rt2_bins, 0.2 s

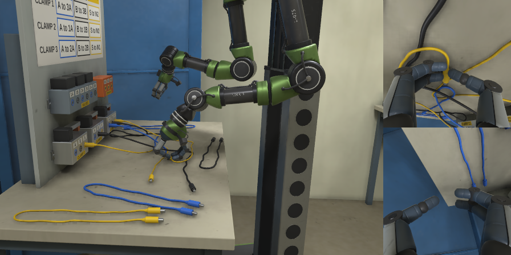R 351 -451 133, 35 -17 -92, 43 90 0, 26, tips 0 -22 129, 12 21 130, -12 21 130. L 362 101 5, 6 -26 -96, 97 23 0, 3, tips 0 10 128, 12 -8 130, -12 -13 131. Base. Camera 513 1214 405, -19 -95 -25, -98 20 1

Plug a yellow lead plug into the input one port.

0 128 128 128 128 128 128 202 128 128 128 128 128 128 128 128 128 126 134 127 128 128 128 255 128 128 128 128 128 128 128 128 128 128 128 128
